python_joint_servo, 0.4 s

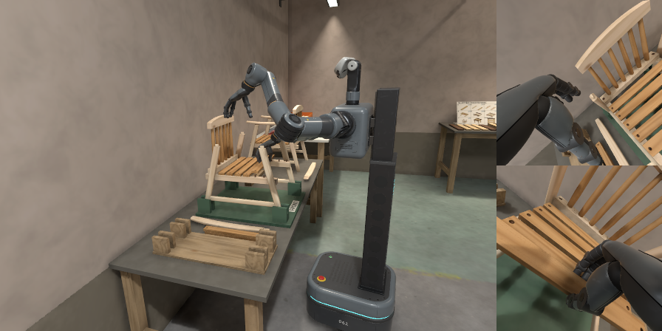R joints 57 30 -68 117 25 -91 79, 510 70 260, 5 1 -100, 99 16 5, 31, tips 17 21 124, 25 69 125, 6 69 124, -15 69 121. L joints 52 82 -11 119 82 -97 45, 531 295 549, 0 0 -100, -100 0 0, 96, tips 17 13 122, 29 -106 123, 6 -107 125, -18 -107 121. Torso joints 593. Base. Camera -181 1557 703, 45 -85 -27, -89 -46 -4
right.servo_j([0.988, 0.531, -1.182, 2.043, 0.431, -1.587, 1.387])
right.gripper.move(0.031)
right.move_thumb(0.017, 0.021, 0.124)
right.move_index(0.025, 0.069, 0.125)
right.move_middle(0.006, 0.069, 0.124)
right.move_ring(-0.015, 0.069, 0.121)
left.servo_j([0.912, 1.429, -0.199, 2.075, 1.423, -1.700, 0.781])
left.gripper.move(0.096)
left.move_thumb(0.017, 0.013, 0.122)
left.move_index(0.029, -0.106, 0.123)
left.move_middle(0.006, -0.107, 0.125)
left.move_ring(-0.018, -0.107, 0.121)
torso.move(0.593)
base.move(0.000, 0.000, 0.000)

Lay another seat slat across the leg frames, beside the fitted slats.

right.servo_j([0.962, 0.540, -1.225, 2.049, 0.335, -1.555, 1.421])
right.gripper.move(0.017)
right.move_thumb(0.018, 0.038, 0.120)
right.move_index(0.024, 0.059, 0.123)
right.move_middle(0.006, 0.065, 0.123)
right.move_ring(-0.014, 0.066, 0.121)
